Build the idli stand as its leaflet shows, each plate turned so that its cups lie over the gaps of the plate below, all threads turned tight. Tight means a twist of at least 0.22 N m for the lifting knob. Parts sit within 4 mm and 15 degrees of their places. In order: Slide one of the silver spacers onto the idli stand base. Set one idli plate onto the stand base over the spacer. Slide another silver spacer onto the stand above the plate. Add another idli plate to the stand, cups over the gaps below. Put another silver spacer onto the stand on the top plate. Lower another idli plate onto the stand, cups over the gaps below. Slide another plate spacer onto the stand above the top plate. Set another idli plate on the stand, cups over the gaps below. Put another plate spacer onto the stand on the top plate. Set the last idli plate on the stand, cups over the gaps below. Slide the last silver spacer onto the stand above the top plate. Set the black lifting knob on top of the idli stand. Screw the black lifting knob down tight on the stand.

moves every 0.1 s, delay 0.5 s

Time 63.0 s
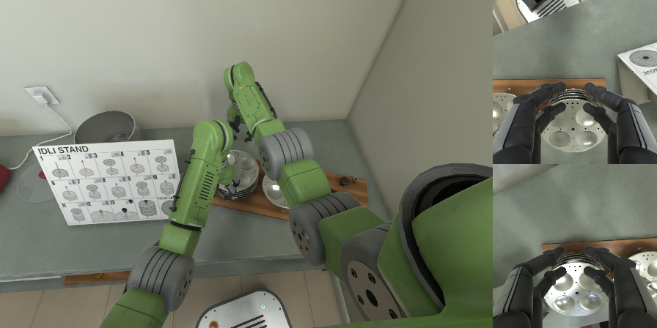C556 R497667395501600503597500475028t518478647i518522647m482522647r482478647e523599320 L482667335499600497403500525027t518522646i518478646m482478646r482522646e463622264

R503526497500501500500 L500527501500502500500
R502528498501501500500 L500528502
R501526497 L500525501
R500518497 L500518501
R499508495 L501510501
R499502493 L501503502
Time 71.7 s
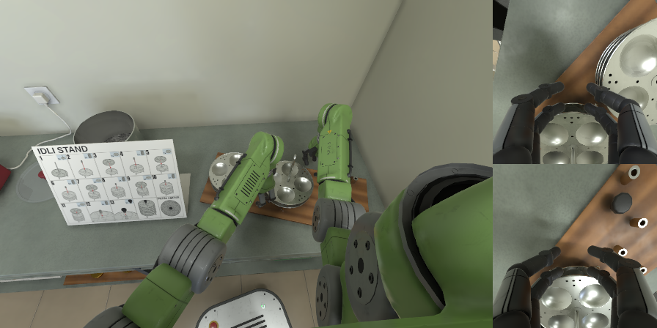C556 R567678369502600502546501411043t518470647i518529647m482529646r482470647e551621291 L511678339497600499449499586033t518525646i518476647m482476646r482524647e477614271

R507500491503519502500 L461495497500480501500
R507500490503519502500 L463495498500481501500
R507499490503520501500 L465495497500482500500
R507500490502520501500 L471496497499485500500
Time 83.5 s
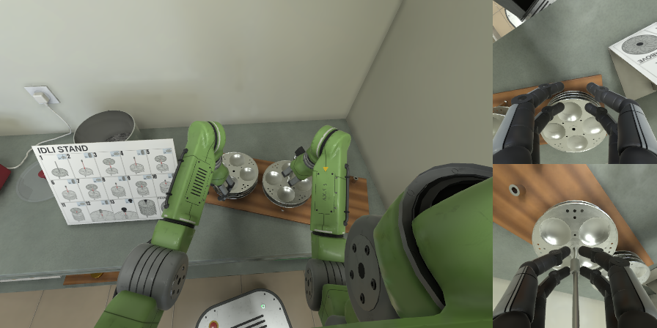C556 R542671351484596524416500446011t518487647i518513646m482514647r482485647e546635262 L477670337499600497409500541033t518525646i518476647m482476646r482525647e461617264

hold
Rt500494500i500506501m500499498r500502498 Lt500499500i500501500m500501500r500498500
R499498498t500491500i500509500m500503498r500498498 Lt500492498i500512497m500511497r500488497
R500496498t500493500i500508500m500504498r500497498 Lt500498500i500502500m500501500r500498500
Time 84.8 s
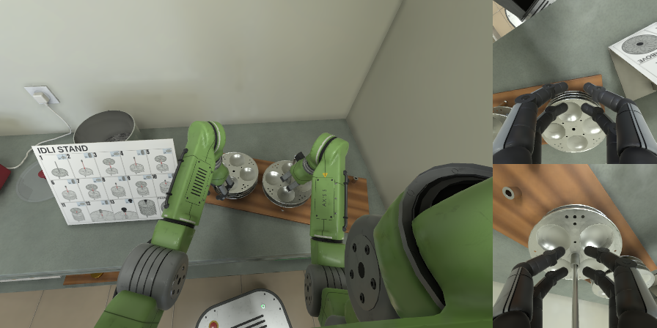C556 R543673350484596525417500445028t518478647i518522646m482520645r482480646e546635260 L477670337498600497409500541024t518521646i518480646m482480646r482520646e461617264

R486489513500480496500
R486489513501480496500
R486489513501481497500
R487490513501481497500
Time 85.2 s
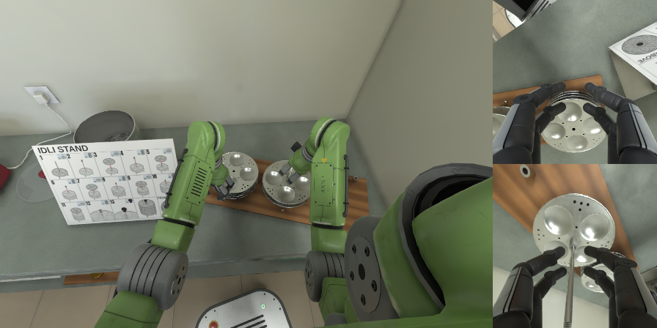C556 R540664353483596521430504428028t518478647i518522646m482522646r482478646e546631268 L477670337498600497409500541027t518522646i518478646m482478646r482522646e461617265

R486491514500481497500
R487492514500481496500
R486493514501481496500
R486495513501481496500
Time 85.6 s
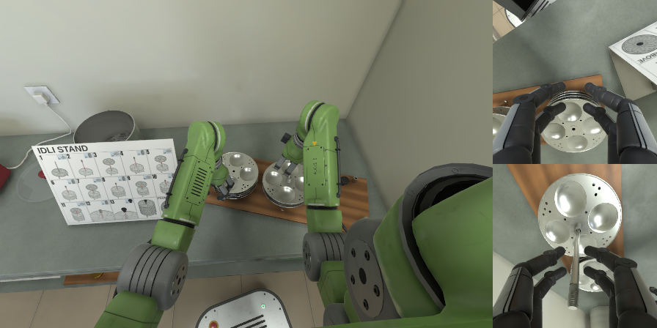C556 R534660359483597517453507412028t518478647i518522646m482522646r482478646e545627277 L477670337498600497409500541027t518522646i518478646m482478646r482522646e461617264

R486497513501481496500
R487498513501481497500
R486500513501481497500
R486502513501481496500
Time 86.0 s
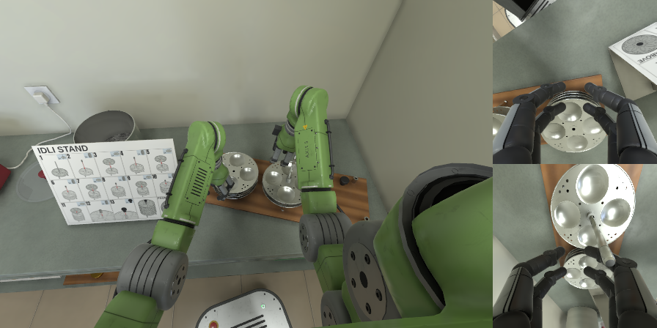C556 R528657366484598511483509402028t518478647i518522646m482522646r482478646e543621287 L477670337498600497409500541027t518522646i518478646m482478646r482522646e461617264

R487503514501481496500
R486504513501480497500
R486506513501481497500
R486508513501481496500
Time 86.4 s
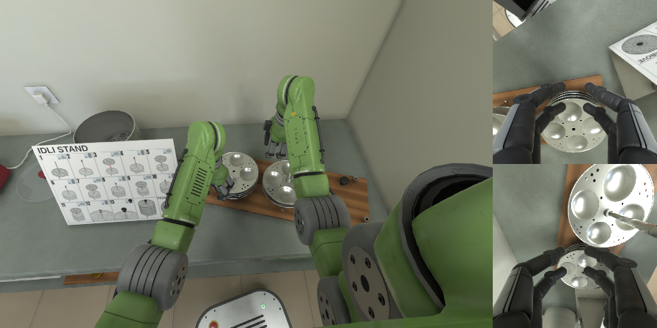C556 R523656371486599508507510401028t518478647i518522646m482522646r482478646e541618293 L477670337498600497409500541027t518522646i518478646m482478646r482522646e461617264

R487509514501481496500
R486510513501481497500
R486510513501481497500
R486510513501481496500
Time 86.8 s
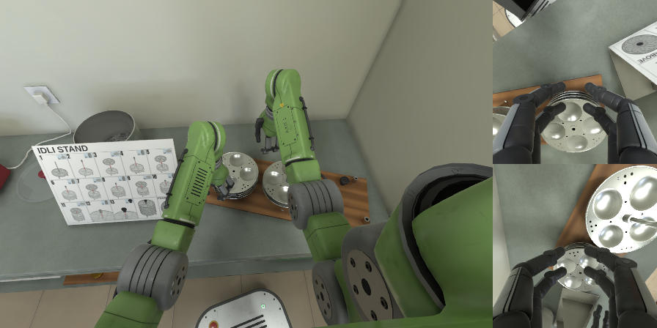C556 R517658378490599505538509408028t518478647i518522646m482522646r482478646e537613301 L477670337498600497409500541027t518522646i518478646m482478646r482522646e461617264

R486510513502480496500
R487510513502481497500
R487510513501482497500
R487509512501483497500
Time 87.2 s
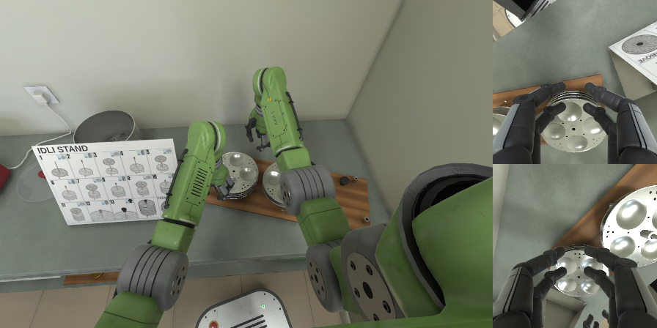C556 R512662384494600503562506422028t518478647i518522646m482522646r482478646e533610308 L477670337498600497409500541027t518522646i518478646m482478646r482522646e461617264

R490507509501485497500
R493505506501490498500
R496501502501495499500
hold
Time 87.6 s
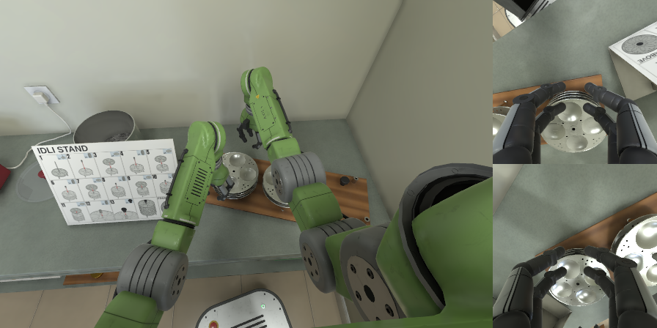C556 R506667390498600503581503442028t518478647i518522646m482522646r482478646e528607314 L477670337498600497409500541027t518522646i518478646m482478646r482522646e461617264

hold
hold
hold
R500500499
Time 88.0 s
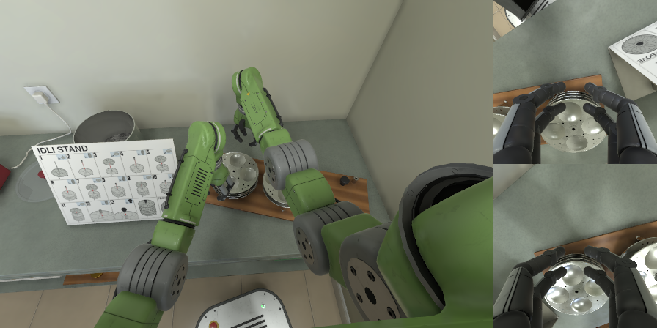C556 R503670393502600503590500457028t518478647i518522646m482522646r482478646e526605318 L477670337498600497409500541027t518522646i518478646m482478646r482522646e461617264

hold
hold
hold
R500508498 L500509499
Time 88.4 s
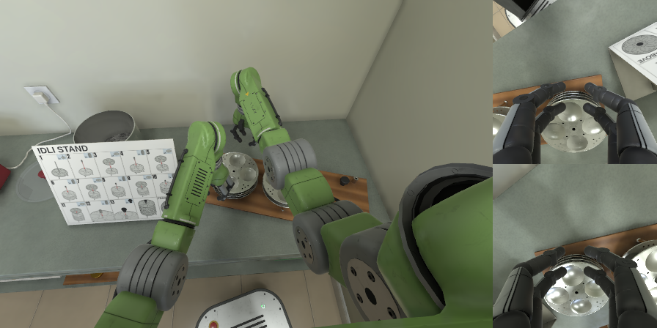C556 R503670394502600503591500458028t518478647i518522646m482522646r482478646e525605318 L477670337499600497409500541027t518522646i518478646m482478646r482522646e461617264

R500518498e500501502 L500518500
R500526498 L500527501
R499528498 L500528501
R499525498 L500526500
R500519497 L500519500
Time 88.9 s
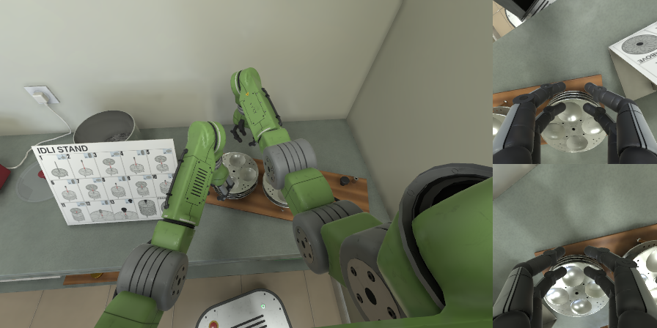C556 R503670394502600503591500458028t518478647i518522646m482522646r482478646e525605318 L477670337499600497409500541027t518522646i518478646m482478646r482522646e461617264

R499508496 L501510501
R498503493 L502503502
R497498494 L502499503
R498499494 L501498503
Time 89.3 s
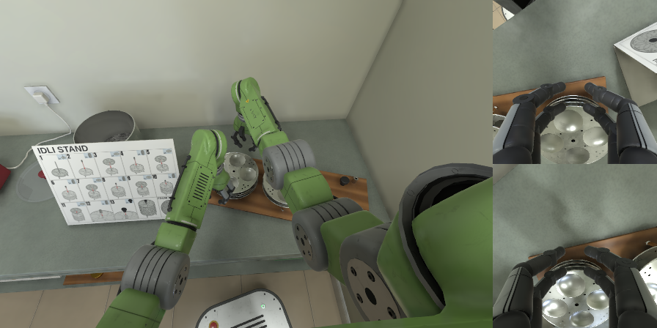C556 R503680393502600503591500458028t518478647i518522646m482522646r482478646e525606318 L477680338498600496409500541027t518522646i518478646m482478646r482522646e462620264

R498499496 L501499502
R498499496 L501499502
R499499496
hold
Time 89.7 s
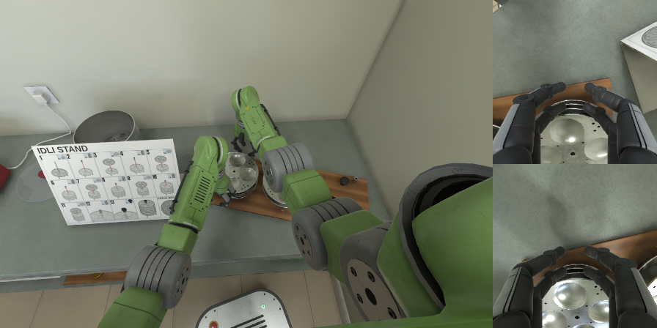C556 R502685392502600503591500458028t518478647i518522646m482522646r482478646e525609317 L478685339498600496409500541027t518522646i518478646m482478646r482522646e462622266

R499497496 L500496500m500501500
R499494496 L500493501
R499491497 L500489501
R499490497 L500488501m500502500
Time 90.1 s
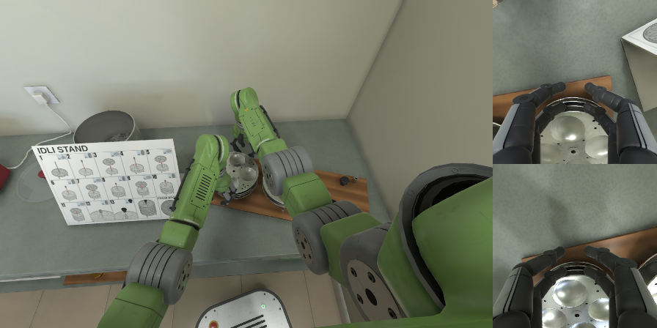C556 R502685391502600504591500458028t518478647i518522646m482522646r482478647e525610316 L478685340498600496409500541027t518522646i518478646m482477646r482522646e462622266

L500491500
hold
Lm500502500r500499500
hold
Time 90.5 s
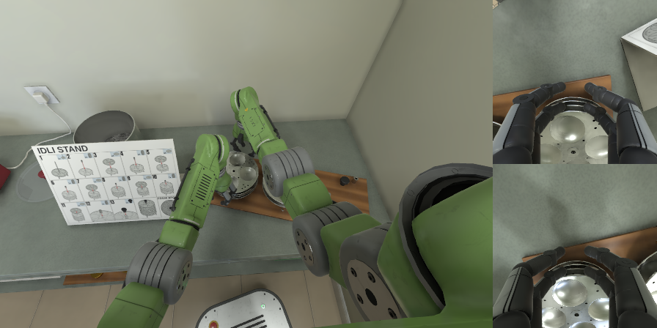C556 R502684391502600504591500458028t518478647i518522646m482522646r482478647e525610316 L478684340498600496409500541027t518522646i518478646m482477647r482523646e462621266

R499497496 L500496501r500498501
R500485496500501500500r500501500 L499485501501501500500
R501472495500503500500 L498470502501503500500r500498500
R503458494499505501500m500499501 L496456503501506500500m500502499
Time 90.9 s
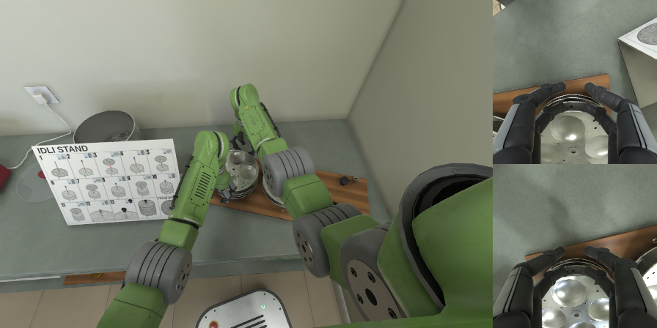C556 R502682391502600504591500458028t518478647i518522646m482522646r482478647e525609316 L478682340499600496409500541027t518522646i518478646m482478647r482523647e462621266

R506450492499507500500 L494447503500508500500r500498499
R507445492499509500500 L493443504500509500500m500503499
R509446491499510500500 L494443505500509500500r500498499
R515449490499511500500m500499499r500502499 L499447505500510500500
R521454488499511500500 L505453504500512500500
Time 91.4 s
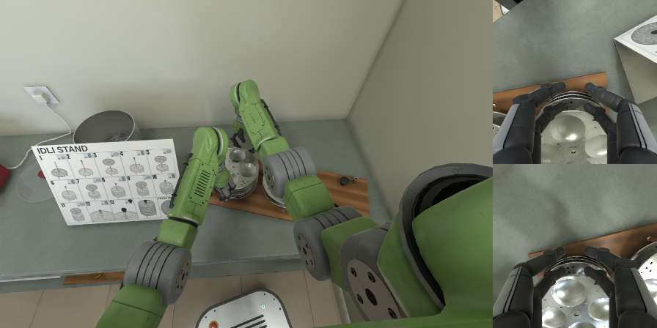C556 R502674391502600504590500456028t518478647i518522646m482522647r482477647e526607314 L478675340498600497410500544027t518522646i518478646m482477647r482523648e462617266

R528464485498512500500m500499499 L512462502500512500500m500503499r500498499
R533473483498512500500r500503499 L517471501500512500500
R536482482499512500500 L522480500500512500500
R539488481499512500500e509499493 L525486500500512500500m500503499e511484506
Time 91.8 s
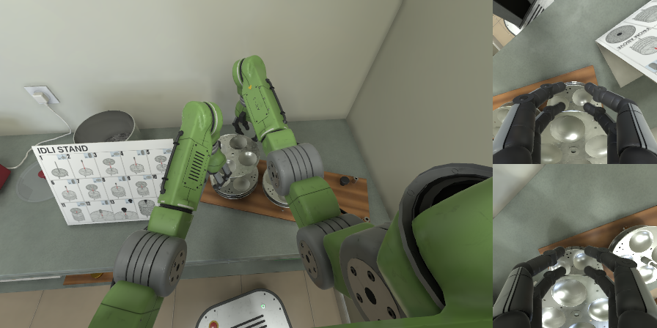C556 R506653389502600505583501445028t518478647i518522646m482522648r482477647e528600312 L475653342498600497416500555027t518522646i518478646m482477647r482522647e462605270

R541494480498512500500m500498499e518499485 L528491500500512500500e507491504
R543497479499512500500 L530495500500513500500
R543499479499512500500 L532498500500513500500
R543499479499512500500 L533498500501512499500m500504499
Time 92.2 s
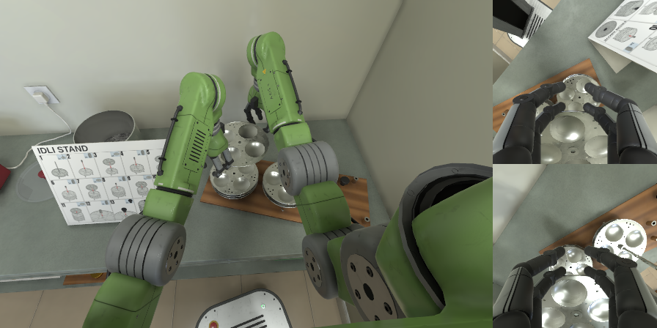C556 R517640385502600504574501433028t518478647i518522646m482522647r482477647e533596309 L479641343498600498425500567027t518522646i518478646m482478647r482522647e464597271

R542500479499512500500 L533498500501512499500
R542500478499512500500e515507486 L533498500501512499500
R541499478499512500500m500499500r500503500e514509489 L533498500501512499500e517491507
R538501479499512500500e513508490 L532499500500511499500e517491507
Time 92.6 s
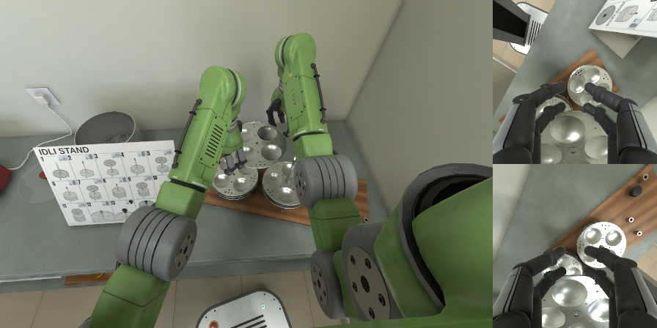C556 R536639377502600503560501420028t518478647i518522646m482522646r482477646e542599300 L491639343496600497440500580027t518522646i518478646m482478647r482522646e470594274

R529505484499509499500e509508493 L526503501501509499500e510493505
R518511488499506500500 L517509500501506499500
R507508493r500503499 L508507499
hold
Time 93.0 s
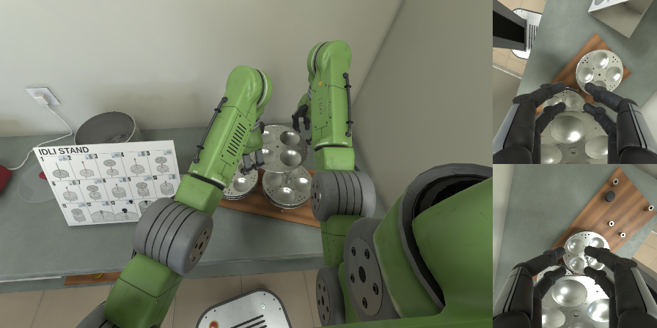C556 R552638370503600503548501412028t518478647i518522646m482522646r482478646e547600295 L502638344496600498453500588027t518522646i518478646m482478647r482522646e475593276

hold
Rr500503499
Rm500498500
L502498499r500498500
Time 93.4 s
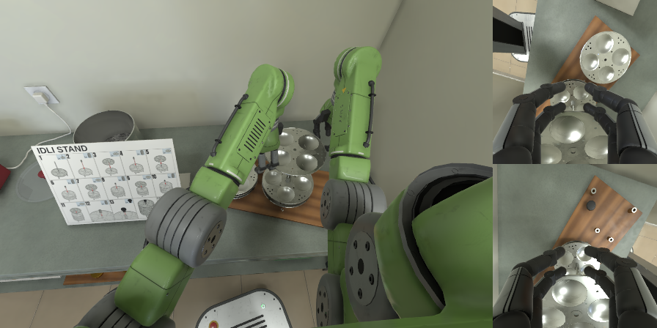C556 R565639365503600502536501407028t518478647i518522646m482522647r482478647e551602291 L512639345496600498464500593027t518522646i518478646m482478647r482522646e479589278

hold
hold
hold
R496504498 L500503499
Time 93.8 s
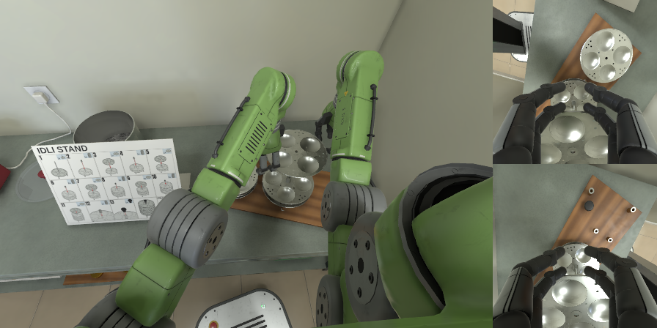C556 R566640364503600502535501406028t518478647i518522646m482522647r482478647e551603291 L513640345497600499465500594027t518522646i518478646m482478647r482522646e480590277

R496509498m500498499 L500508499
R497511498 L500509499500500500500
R497508499 L501507499r500498499
R497504499 L501503499
R497501498
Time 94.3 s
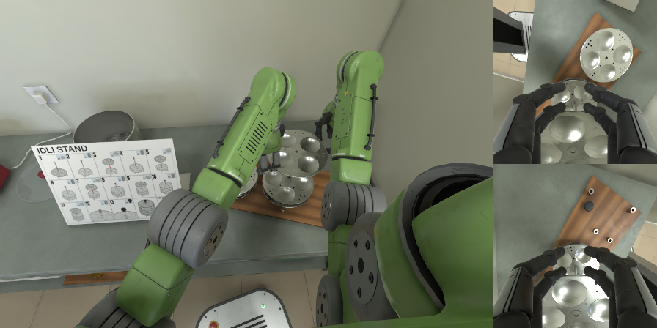C556 R566640364503600502535500406028t518478647i518522646m482522647r482478647e551603291 L513640345497600499465500594027t518522646i518478646m482478647r482522647e480590277

hold
hold
hold
R497505498 L501504499
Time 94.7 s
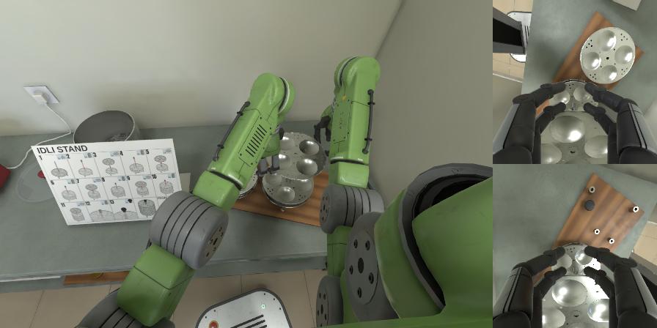C556 R566644364503600502535500406028t518478647i518522646m482522646r482478647e551606291 L513644345496600499465500594027t518522646i518478646m482478647r482522647e480592277

R497511498 L501511499
R497517498 L501516498
R497519499 L501518499
R497527498r500503499 L501526499r500497500
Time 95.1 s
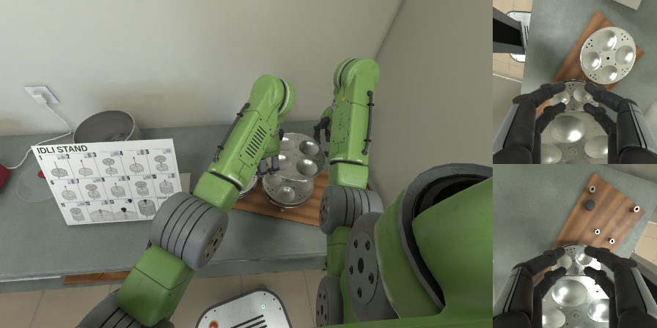C556 R566645364503600502535500406028t518478647i518522646m482522646r482478647e551606291 L513645345496600499465500594027t518522646i518478646m482478647r482522646e480593277

R497535498 L501534499
R497541498 L501539498m500503499
R497541498 L501539499
R497536498 L501535499
